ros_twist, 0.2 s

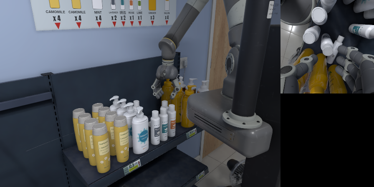R 530 17 223, 10 -2 -100, 77 63 7, 47, tips 0 -37 176, 30 34 178, 0 34 178, -30 34 178. Base. Camera -368 568 601, 86 -38 -33, -41 -91 -3

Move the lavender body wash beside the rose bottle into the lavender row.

twist: {linear: {x: 0.000, y: -0.002, z: -0.005}, angular: {x: 0.13, y: 0.14, z: -0.54}}
gripper: {position: 0.047}
thumb: {thumb_x: 0.000, thumb_y: 0.000, thumb_z: 0.000}
index: {index_x: 0.000, index_y: 0.000, index_z: 0.000}
middle: {middle_x: 0.000, middle_y: 0.000, middle_z: 0.000}
ring: {ring_x: 0.000, ring_y: 0.000, ring_z: 0.000}
cmd_vel: {linear: {x: 0.000, y: 0.000}, angular: {z: 0.00}}
